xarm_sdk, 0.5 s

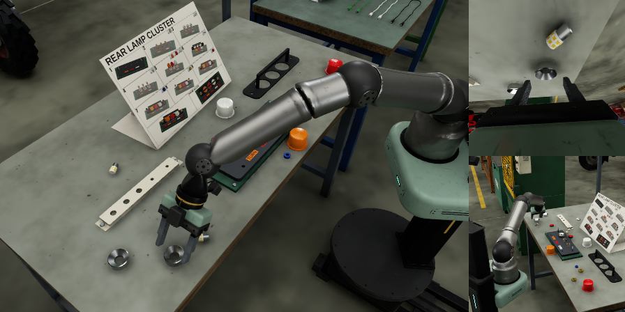R 733 410 43, 29 49 -82, -86 51 0, 66. Base. Camera 566 834 810, 5 -69 -73, -100 -7 1
arm.set_servo_cartesian([732.9, 410.0, 42.6, -179.9, 35.0, -120.6])
arm.set_gripper_position(512)
base.move(0.0, 0.0, 0.0)

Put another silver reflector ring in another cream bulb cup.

arm.set_servo_cartesian([733.1, 408.9, 23.0, -179.8, 35.0, -120.5])
base.move(-0.2, 0.1, 0.0)
